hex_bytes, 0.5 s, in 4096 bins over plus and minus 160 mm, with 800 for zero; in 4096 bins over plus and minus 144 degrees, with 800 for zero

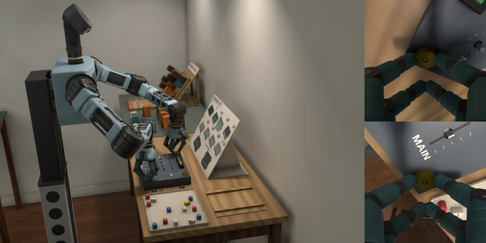R -193 842 1645, -5 98 -19, 96 0 -29, 16, tips 19 -16 130, 19 17 130, -19 5 126, -19 -5 126. L -78 843 1928, -12 98 15, -77 0 -64, 17, tips 19 17 130, 19 -16 130, -19 -5 127, -19 6 127. Base. Camera 902, -2 34 94, 100 4 0

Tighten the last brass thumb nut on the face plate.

8617457EC89F7FBB1CFC67FE7F481280080880D80080D80D8007E781A8707427EA8AE802B60FC38027CA7D98008437C08008467C58007BE7C6800800800
